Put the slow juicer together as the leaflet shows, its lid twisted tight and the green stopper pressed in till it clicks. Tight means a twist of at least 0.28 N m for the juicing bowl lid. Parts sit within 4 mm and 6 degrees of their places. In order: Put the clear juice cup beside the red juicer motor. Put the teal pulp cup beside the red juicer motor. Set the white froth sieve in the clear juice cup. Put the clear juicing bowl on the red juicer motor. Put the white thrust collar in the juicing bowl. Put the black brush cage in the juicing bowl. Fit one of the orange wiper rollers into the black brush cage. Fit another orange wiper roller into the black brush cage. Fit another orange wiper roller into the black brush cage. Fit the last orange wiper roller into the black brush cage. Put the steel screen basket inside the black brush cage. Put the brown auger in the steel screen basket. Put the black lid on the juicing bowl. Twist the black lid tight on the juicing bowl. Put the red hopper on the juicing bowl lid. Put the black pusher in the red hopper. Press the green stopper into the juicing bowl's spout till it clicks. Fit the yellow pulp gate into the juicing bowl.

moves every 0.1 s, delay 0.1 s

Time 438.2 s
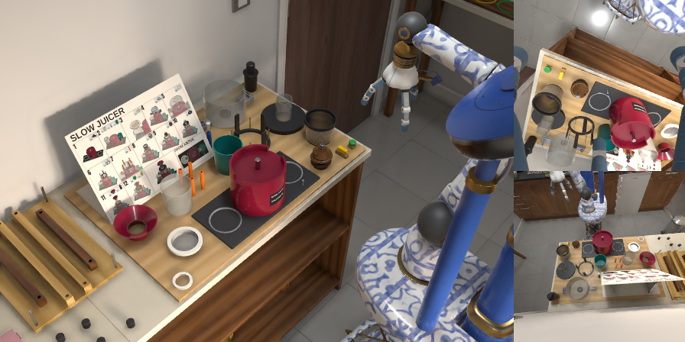C545 R591759573500600500422500438142t500418647i571541647m429541647e646721519

hold
B502501501
B509503502
B517506504
B526509506
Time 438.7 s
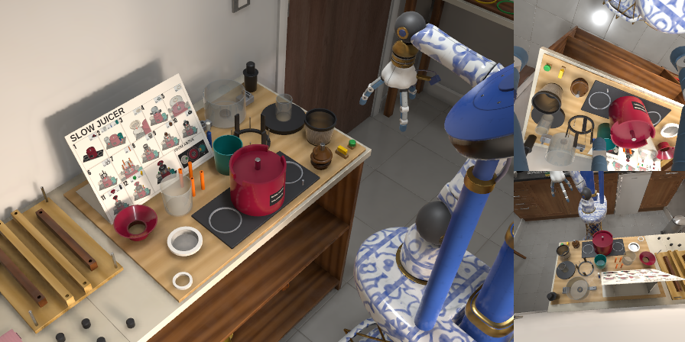C545 R587759574500600500422500437142t500418647i571541647m429541647e642721521

B533511508
B539513509
B543515510
B546516511
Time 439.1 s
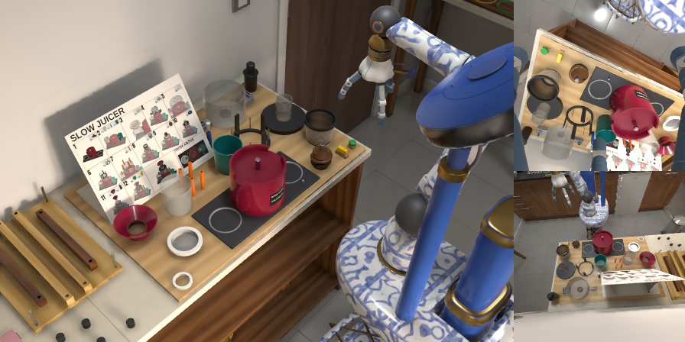C545 R571759582500600500424500435142t500418647i571541647m429541647e627721530

B547517512
B547516511
B544515510
B541514510
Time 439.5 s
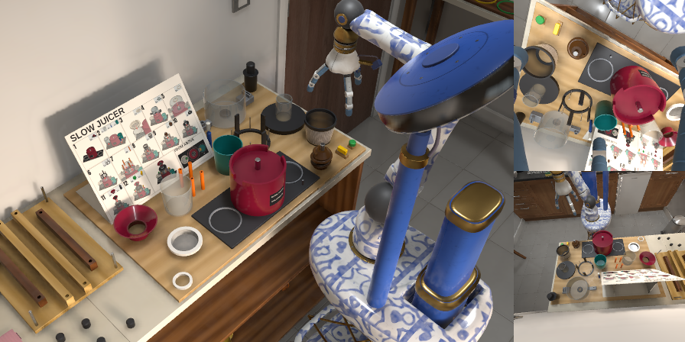C545 R550759591500600500426500433142t500418647i571541647m429541647e608721541

B534512509
B528510507
B520507504
B511504502
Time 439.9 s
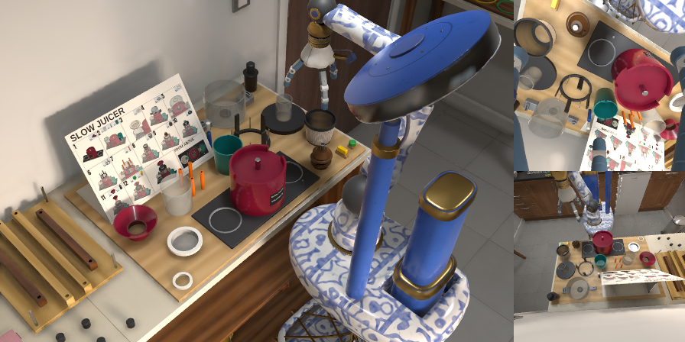C545 R536759597500600500428500431142t500418647i571541647m429541647e596721547

hold
hold
hold
hold
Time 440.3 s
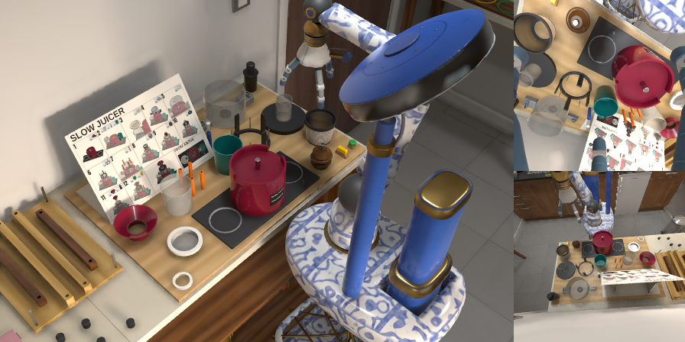C545 R536759597500600500428500431142t500418647i571541647m429541647e595721548

hold
Re493495489
Re486490479
Re481489475
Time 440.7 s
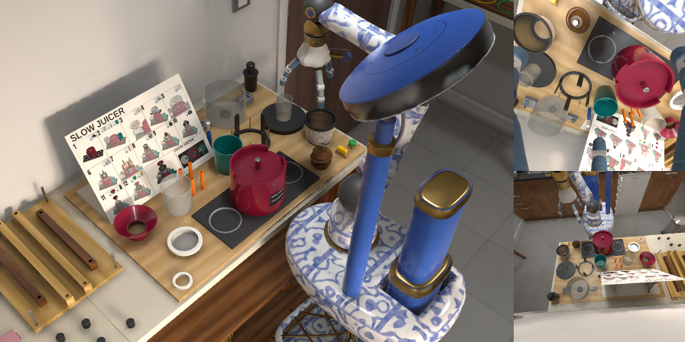C545 R536759597500600500428500431142t500418647i571541647m429541647e592719544

Re481490476
Re481492479
Re481493482
Re482494484
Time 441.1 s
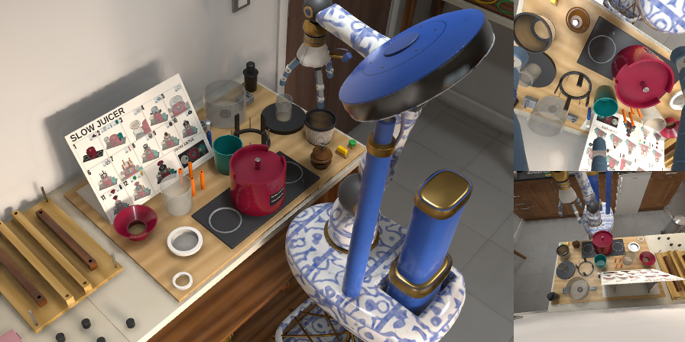C545 R536759597500600500428500431142t500418647i571541647m429541647e584716535

hold
hold
hold
hold
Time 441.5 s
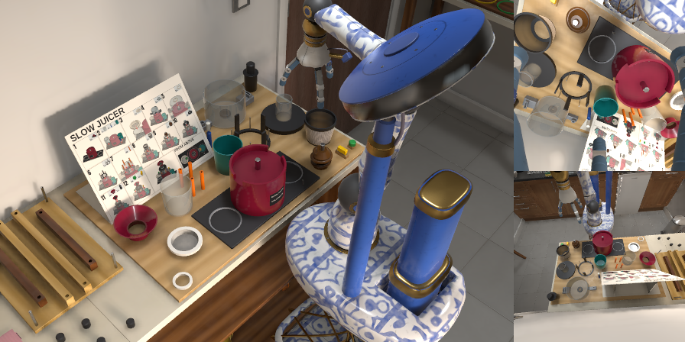C545 R536759597500600500428500431142t500418647i571541647m429541647e582715533

R491505497500499500500t500502500i499499500m501499500
R481511494500497500500t500507500i494497500m506497500
R468519490500495500500t500512500i490494500m510494500
R459524486500494500500t500511500i490495500m510495500
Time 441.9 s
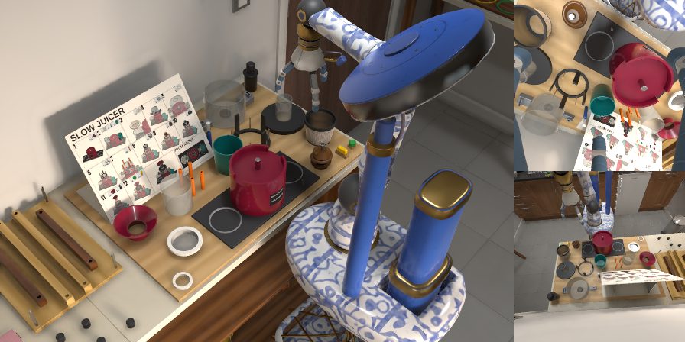C545 R528764595501600500430500428133t500426647i565537647m435537647e579714533

R453527484500493500500t500508500i492495500m508495500
R452528484500493501500t500505500i497498500m503498500
R452529484500493501500t500502500i501500500m499500500
R452528484500493501500t500504502i486492501m514492501
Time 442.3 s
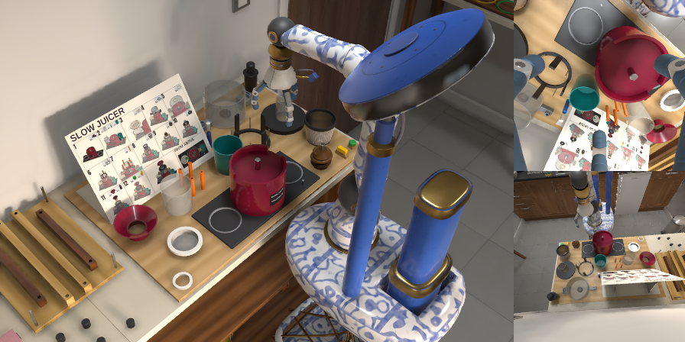C545 R509775589501600500438500421117t500434647i558533647m442533647e568713534

R452528484500492501500t500497500i499500500m501500500
R452528484500492501500t500501500i498499500m502499500
R452528484500493501500t500500499i505503499m495503499
R452528484500493501500t500501499
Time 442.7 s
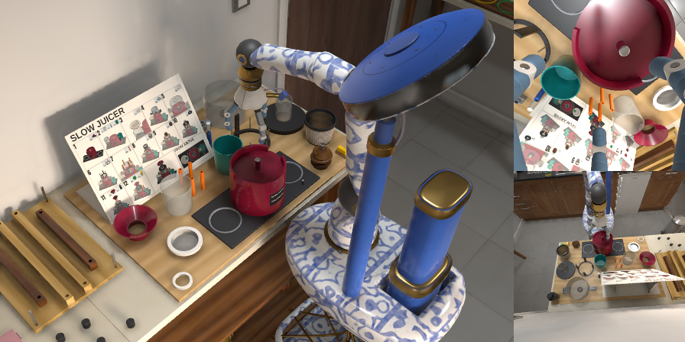C545 R488787582501600500447500415111t500435647i554532647m446532647e552714534

R452528484500493501500
R451528484500493501500
R451528484500493501500
R452529484500492501500
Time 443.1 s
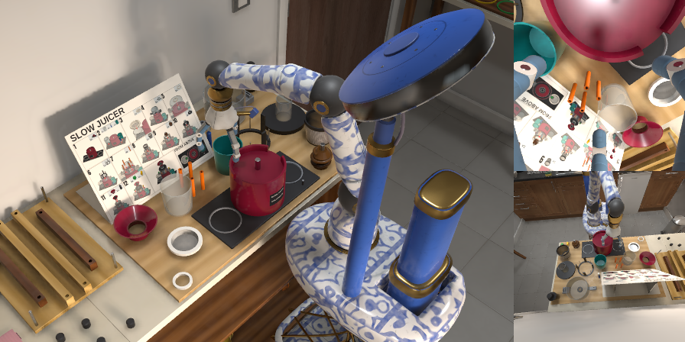C545 R468799576501600500456500410114t500435647i556532647m444532647e534719533

R452529484500492501500
R452528484500493502500e460522496
R452527484500493502500
R454526485500493501500
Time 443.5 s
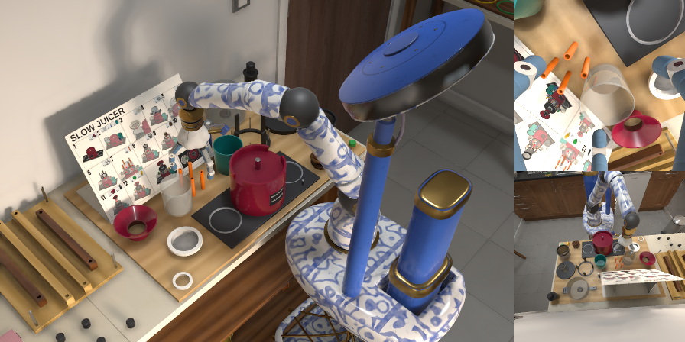C545 R448811569501600500466500406114t500435647i556533647m444533647e516728532

R463522488500494501500
R474515492500496501500
R487507496
hold
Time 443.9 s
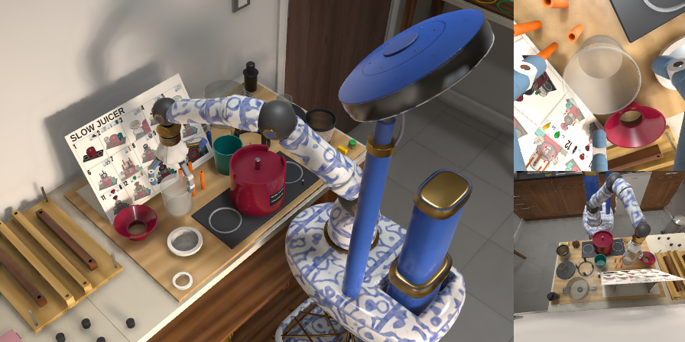C545 R436818566501600500472500404114t500435647i556533647m444533647e507736532

hold
R500499500500500501500
R500499500
R500500500
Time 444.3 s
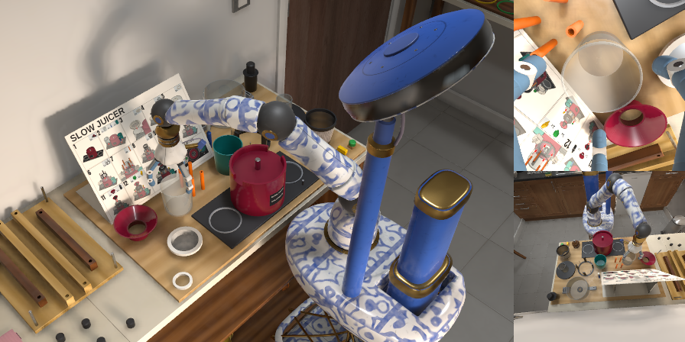C545 R436818566500600500472500404114t500435647i556533647m444533647e507735532

R501506500
R501512500500500501500
R501516500
R501517500
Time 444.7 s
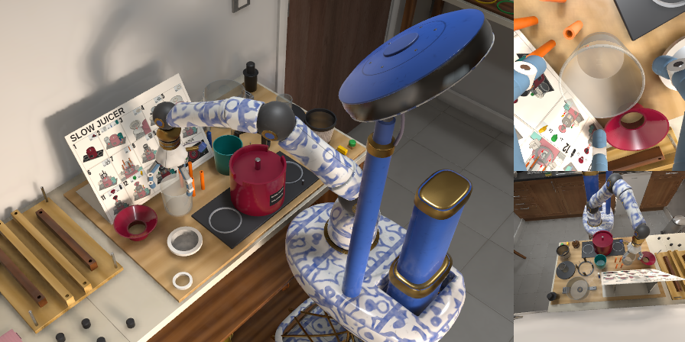C545 R436823566499600500472500404114t500435647i556533647m444533647e507736532

R501518500
R500516500
R500510500
hold
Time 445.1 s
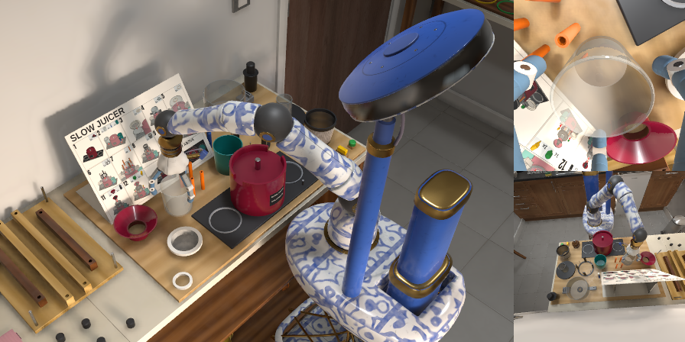C545 R436829566499600500472500404114t500435647i556533647m444533647e505737533

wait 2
Rt500506500i497498500m503498500
hold
Rt500505500i497498500m504498500
Ri496498500m504498500
